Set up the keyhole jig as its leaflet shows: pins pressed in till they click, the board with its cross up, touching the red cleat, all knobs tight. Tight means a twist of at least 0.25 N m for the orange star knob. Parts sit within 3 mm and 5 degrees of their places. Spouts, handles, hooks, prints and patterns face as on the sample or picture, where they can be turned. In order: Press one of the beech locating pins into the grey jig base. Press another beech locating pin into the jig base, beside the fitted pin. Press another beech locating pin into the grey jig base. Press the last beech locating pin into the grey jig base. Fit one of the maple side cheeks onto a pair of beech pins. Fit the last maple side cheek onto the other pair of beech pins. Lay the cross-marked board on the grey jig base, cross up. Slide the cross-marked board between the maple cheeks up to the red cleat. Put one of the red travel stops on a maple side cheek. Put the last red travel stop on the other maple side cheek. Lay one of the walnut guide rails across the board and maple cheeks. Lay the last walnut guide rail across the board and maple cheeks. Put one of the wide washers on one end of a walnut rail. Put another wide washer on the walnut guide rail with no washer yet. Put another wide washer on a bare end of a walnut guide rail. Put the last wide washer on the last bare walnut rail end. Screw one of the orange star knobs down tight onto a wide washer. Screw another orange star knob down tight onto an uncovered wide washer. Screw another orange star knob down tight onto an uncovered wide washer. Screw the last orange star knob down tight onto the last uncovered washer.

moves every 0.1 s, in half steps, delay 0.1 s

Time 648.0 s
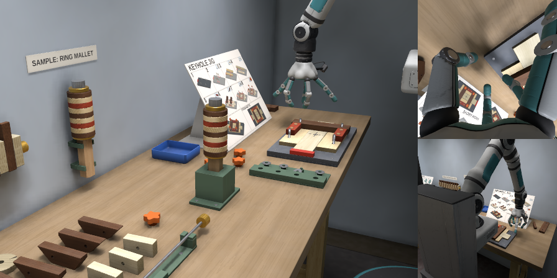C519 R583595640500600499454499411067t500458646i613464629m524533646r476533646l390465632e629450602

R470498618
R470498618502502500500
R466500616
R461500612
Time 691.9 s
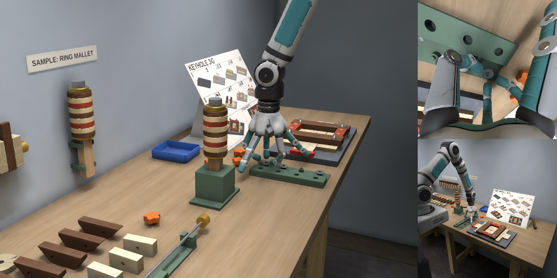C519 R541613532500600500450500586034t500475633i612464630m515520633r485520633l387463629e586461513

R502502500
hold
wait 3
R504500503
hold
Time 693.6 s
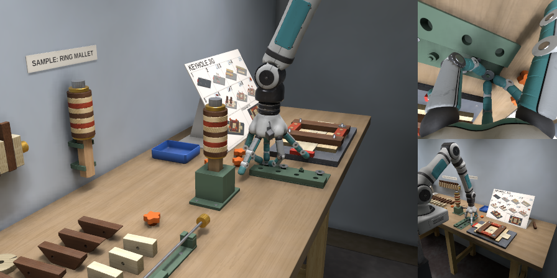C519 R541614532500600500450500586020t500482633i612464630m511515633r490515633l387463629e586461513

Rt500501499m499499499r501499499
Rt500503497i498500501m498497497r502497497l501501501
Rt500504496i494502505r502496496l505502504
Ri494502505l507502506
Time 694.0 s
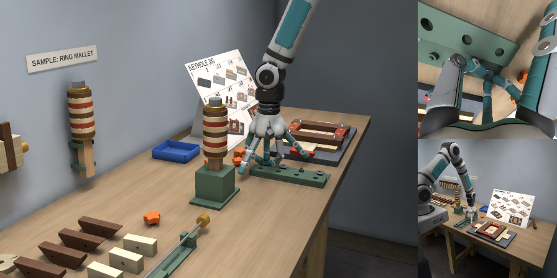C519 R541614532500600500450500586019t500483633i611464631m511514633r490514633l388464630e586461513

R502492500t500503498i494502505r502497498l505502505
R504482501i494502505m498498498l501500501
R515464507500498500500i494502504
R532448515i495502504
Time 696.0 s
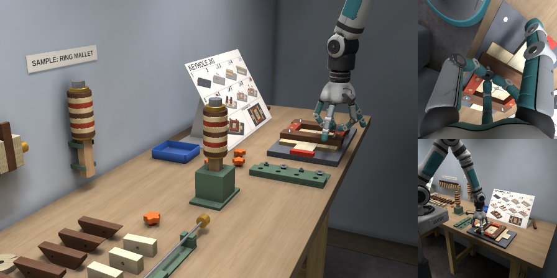C519 R596599562501600500437501577019t500483633i595469642m510514633r490514633l400468639e620444527

hold
hold
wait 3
R500498498
hold
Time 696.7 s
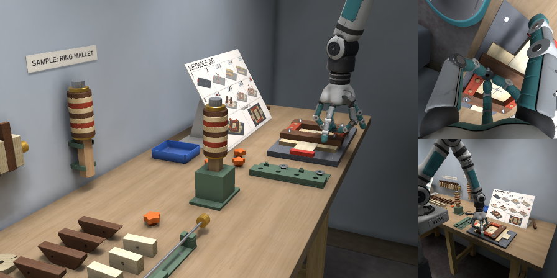C519 R596600562501600500437501577019t500483633i599468640m510514633r490514633l401468640e620444528

hold
hold
R502502498500500502500
R502508498
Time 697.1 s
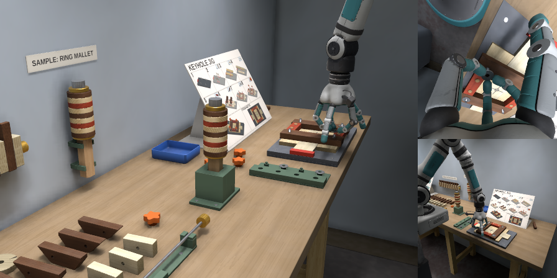C519 R596600562500600500437500577019t500483633i599468640m510514633r490514633l401468640e620444528

R502512498
R500514500
R500512500
R502508498
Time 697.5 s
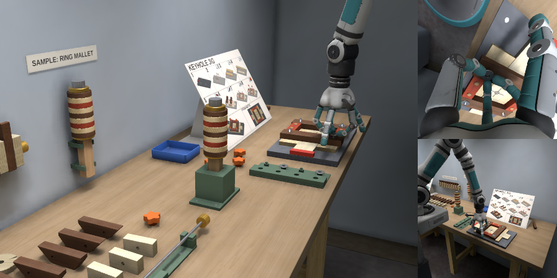C519 R596603562500600500437500577019t500483633i599468640m510514633r490514633l401468640e619446530

R502504498
hold
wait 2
R502502498t500501499m499499499r501499499
R502504498t500499500m500499500r500499500
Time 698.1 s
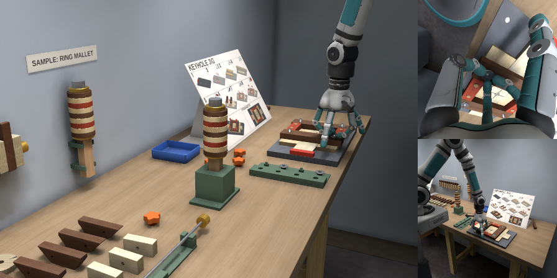C519 R596604562500600500437500577019t500483633i599468640m511514633r490514633l401468640e618447531

R502504500m500501500r500501500
R502502500t500499500m501501500r499501500
Rt500498500i503499498m502502500r499502500l497499498
Rt500495500i508497494m503504500r497504500l492498495
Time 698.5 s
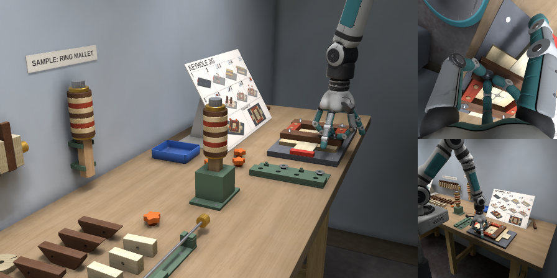C519 R596605562500600500437500577021t500482633i599468640m511515633r489515633l401468640e618447531

R499492496t500494500i510497493m504505500r496505500l490497493
R493484493i509497494l491497493
R478474479500502500500i507498495l494498495
R457468463l496499496
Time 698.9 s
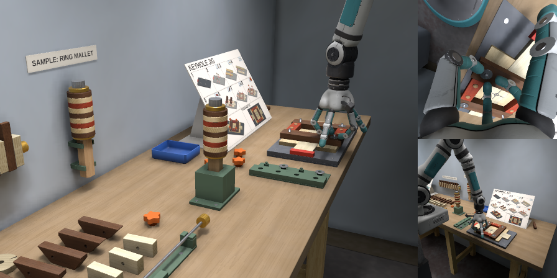C519 R595602561500600500437500578033t500476633i610464632m515520633r486519633l391464632e618445528

R432474443500504500500i502500498
R414488431500506500500l499500499
R403506423500506500500l498499498
R402520421500506502500l498499498
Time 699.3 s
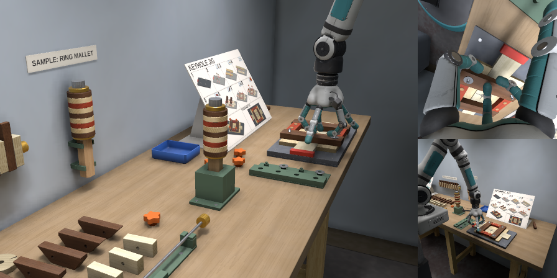C519 R579599548501600500440500580034t500475633i612464630m515520633r485520633l391465632e610444518

R402528421498508502500l496499496
R407532426498508502500
R423538437
R442540452500504502500
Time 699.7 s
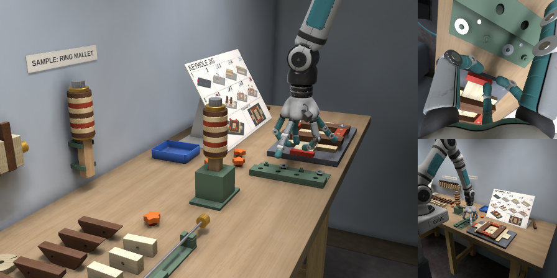C519 R558605532501600500444500583034t500475633i612464629m515520633r485520633l390465632e595451512

R467540473
R488534489
R498522500
R502510500
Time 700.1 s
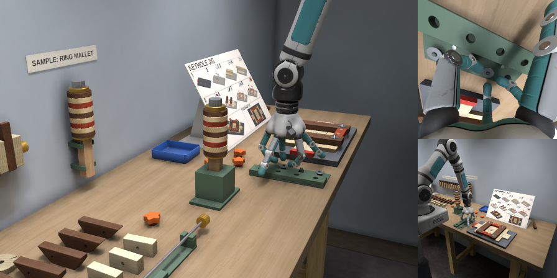C519 R552613526500600500445500584034t500475633i612464629m515520633r485520633l390465632e589457511

hold
hold
hold
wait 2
R504500503
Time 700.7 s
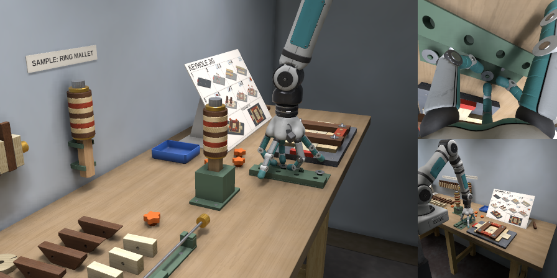C519 R552614526500600500445500584034t500475633i612464629m515520633r485520633l390465632e589457511

hold
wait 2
Rt500504500m497497500r502497500l497499497
Rt500505500m496496500r503496500
Rt500505500m496496500r503496500
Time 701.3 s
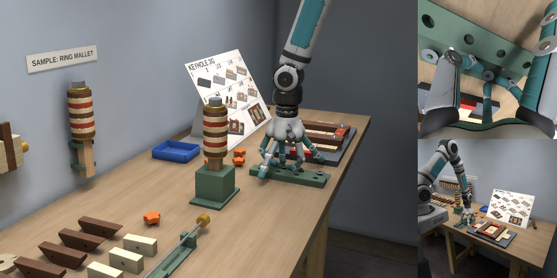C519 R552614527500600500445500584033t500476633i612464629m515520633r486520633l390465632e589457511

Rt500505500m497495500r503496500
Rt500505500m497495500r503496500
Rt500505499m497495499r503496499
Rt500501499m499498499r501499499
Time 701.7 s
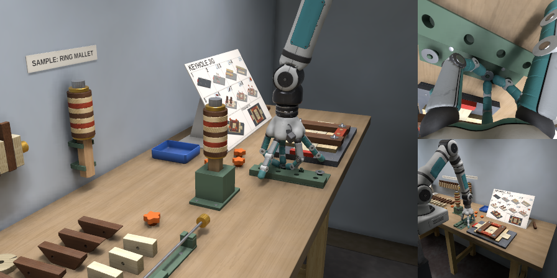C519 R552614527500600500445500584020t500483634i612464629m510515634r489515633l389464631e589457511

Rt500503497i498500502m498498497r502498497l499499499
Ri494502505m497497497r502497497l503500502
Rm497498497l505501504
R502494500i494502505m497498498l506502505
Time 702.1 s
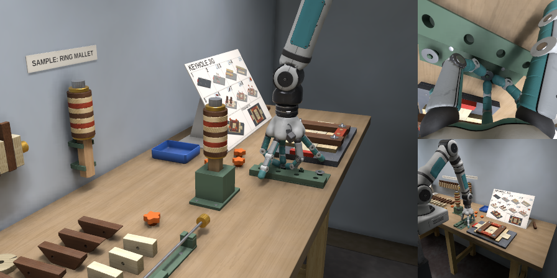C519 R552614527500600500445500584019t500483633i611464631m511514633r489515633l390464632e589457511

R502488500i494502505l506502505
R505474507i494502505m498498498r502498498l506502505
R509458518i494502504l503501502
R516446540i498500501l499500499
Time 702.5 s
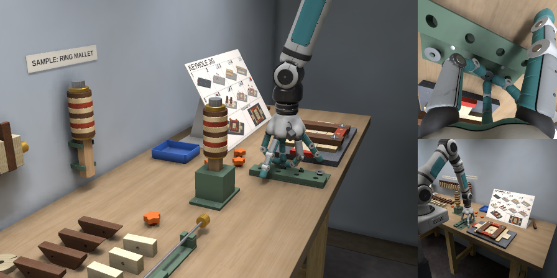C519 R552610528500600500445500584019t500483633i602467638m510514633r489514633l398467638e592454511

R524442564l497499498
R531444588i499500500m498499499
R536452603
R541458610500498500500
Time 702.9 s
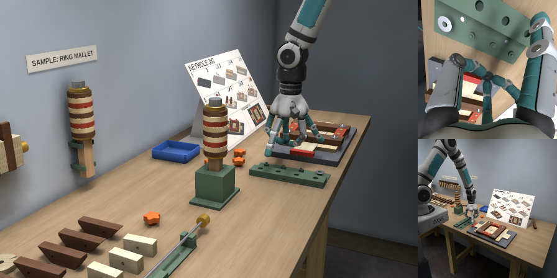C519 R557599542500600500445500584020t500483633i599467639m510514633r489515633l398467638e603448517

R542462613500494500500i499501501m497498498r503497498
R542468613500484498500i497501502l500500499
R540480614502468498500i496501502
R540492614502450500500i496501502l501500500
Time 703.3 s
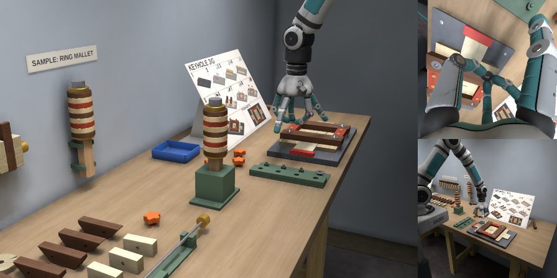C519 R566591567500600499438501578019t500483633i597468641m510514633r489515633l398467638e610448526

R542504615500434500500
R544512615500426500500
R542514613502424500500
R537514599502432500500
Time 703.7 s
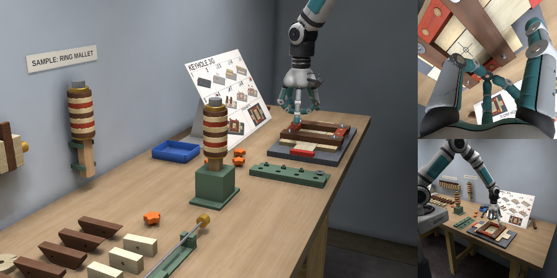C519 R574593592500600498408500540019t500483633i594469642m510514633r489515633l402468641e614455539

R527514577502446498500
R519514549502464498500
R510514522502482500500
R503516505502494500500
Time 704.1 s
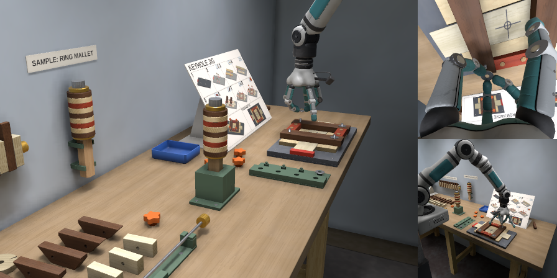C519 R580596607500600499400501506019t500483633i594469642m510514633r489515633l403468642e615461546

R500514500i501500500m498499499r503498498l495499496
R500510498i502499499l494498495
R500506498t500502499i503499498l493498495
Ri503499498
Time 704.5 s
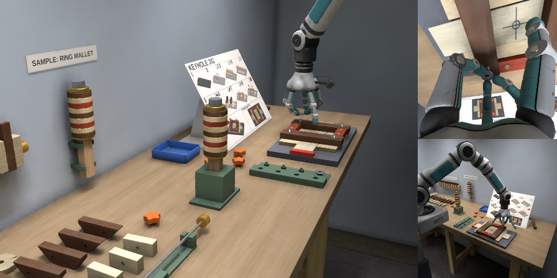C519 R580599607500600500400500505020t500483633i596469642m510514633r490515633l402468641e615463547

R502500498
hold
hold
R500498498
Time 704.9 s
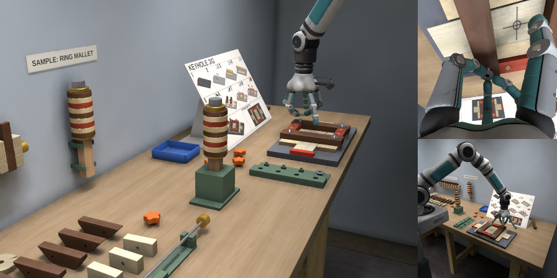C519 R580600607500600500400500505019t500483633i598468640m510515633r490515633l398467638e615463547

hold
Ri501500499r501497498l497499498
R499498496
hold
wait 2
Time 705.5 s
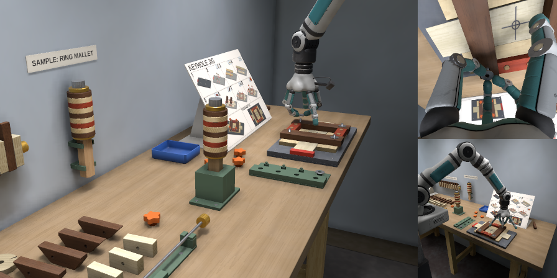C519 R579600607500600500400500505019t500483633i599468639m510515633r490515633l395466636e614463547

R502502498
R503506496
R501510496
R500512498
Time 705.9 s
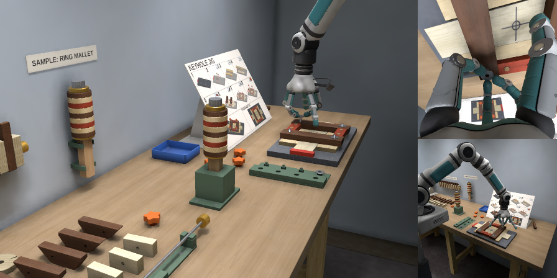C519 R580601607500600500400500505019t500483633i599468639m510515633r490515633l395466636e614463547

R500512500
R502508498
R502504498
hold
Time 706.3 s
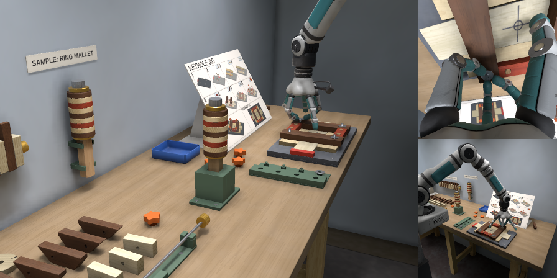C519 R579603607500600500400500505019t500483633i599468639m510515633r490515633l395466636e614465548

hold
R500498498t500503498m500498499r500497499
Rt500502498r500498499
R500502498t500501500m500499500r500499500
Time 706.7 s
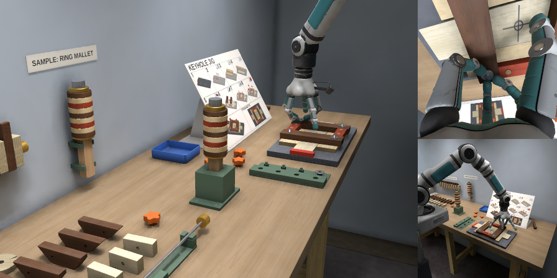C519 R579604607500600500400500505019t500483633i599468639m510514633r489514633l395466636e613465548

R500504498t500499500m500501500r501501500
R500504498r500502500
R502502498t500498500m501502500
R502500498t500496500i506498496m502503500r498503500l497499497
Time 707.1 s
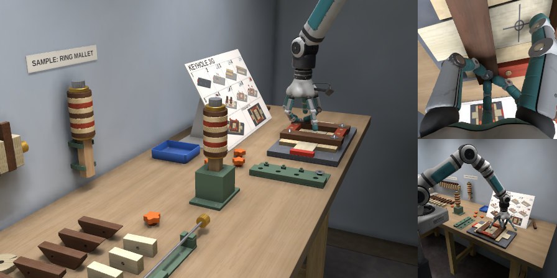C519 R579605607500600500400500505021t500482633i599468639m510515633r489515633l395466636e613465548

Rt500493500i508497495m504505500r496506500l495498495
R501492496i508497494r497505500l494498495
R500484490500502500500i507498494r498503500l495499495
R500476469500508500500i506498495l497499497
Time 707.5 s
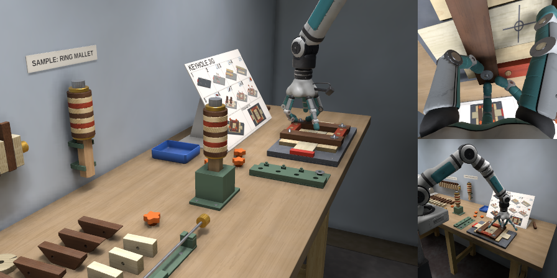C519 R579603606500600500400500505033t500475633i608465633m514520633r486520633l388464630e613464548

R499472445500514500500i504499497l499500499
R495472415500522500500i503499498m501500499l496499496
R493476394500530500500l496499496
R493486382500532500500
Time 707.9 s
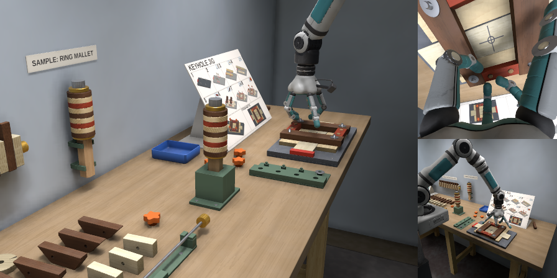C519 R578599593500600500402500518034t500474633i613463629m515520633r486520633l390464632e614458541

R494496376500534500500l496499496
R494506376498534500500l496499496
R494512376498534502500
R494516376500534502500
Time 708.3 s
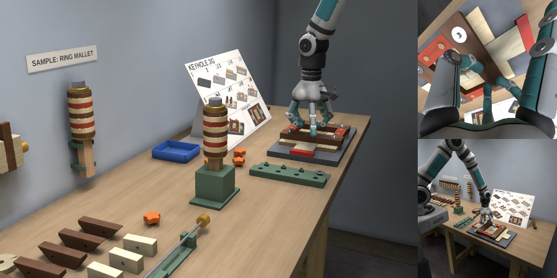C519 R577599563500600500411500545034t500474633i613463629m515520632r486520633l389464631e611448527

R494518376500534500500
R494518376498534500500
R494518376498536502500
R496518381498534502500
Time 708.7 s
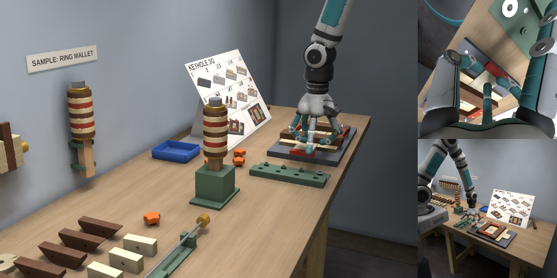C519 R575603536500600500425500566034t500474633i613463629m515520632r486520633l389464631e606446516

R496520389498532500500
R498526412498526500500
R497532436500518502500
R499534465500510502500
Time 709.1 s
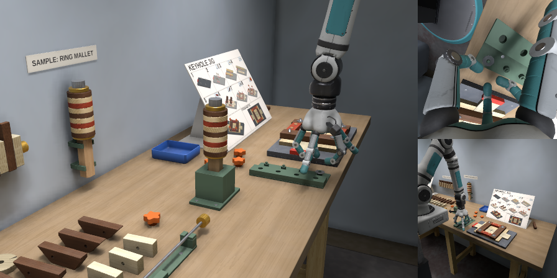C519 R574609517500600500439500579034t500474633i613463629m515520632r486520633l389464631e598448507

R500528488
R502518498
R502510500
hold
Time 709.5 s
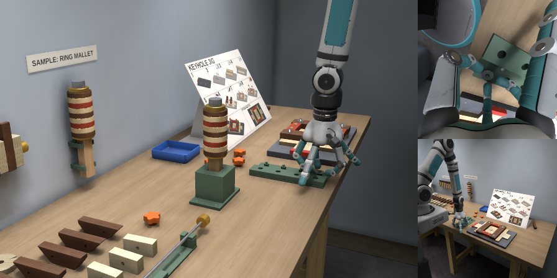C519 R574614515500600500441500580034t500474633i613463629m515520632r486520633l389464631e594451508

hold
hold
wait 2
R505498503
hold
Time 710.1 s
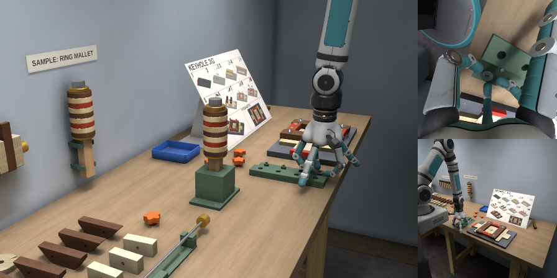C519 R574614515500600500440500580034t500474633i613463629m515520632r486520633l389464631e594451508

hold
hold
Rt500504499m498498500r502497500l498499498
Rt500506499m497497500r503496500
Rm497497500r503496500
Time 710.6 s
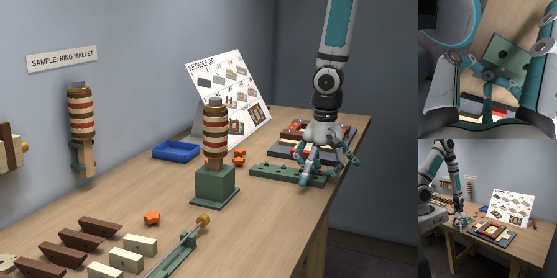C519 R574614515500600500440500580031t500477633i613463629m514519632r487519633l390464632e594451508

Rt500504500m497496500r503496500
Rt500504500m497496500r503496500
Rt500504500m497496500r503496500
Rt500504500m497496500r503496500l498499498
